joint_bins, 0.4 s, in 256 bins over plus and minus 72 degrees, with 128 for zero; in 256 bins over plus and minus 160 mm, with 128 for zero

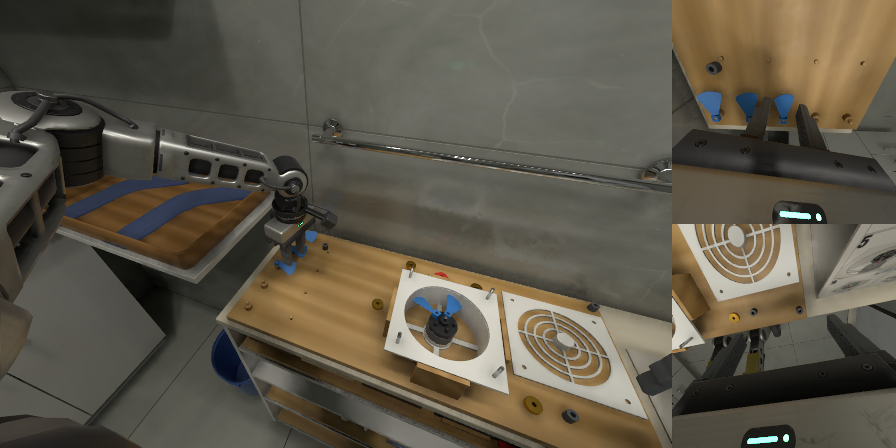R joints 116 77 -122 116 -88 82 -143, 369 -354 970, 0 0 -100, 0 -100 0, 110. L joints 98 45 -121 91 -87 67 123, 481 268 886, 1 6 -100, -98 20 0, 35. Torso joints 439. Base. Camera 120 30 1322, 73 27 -63, 35 -94 0

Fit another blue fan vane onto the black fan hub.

128 128 128 128 128 128 128 255 127 132 124 120 132 126 142 82 128 128 128 128
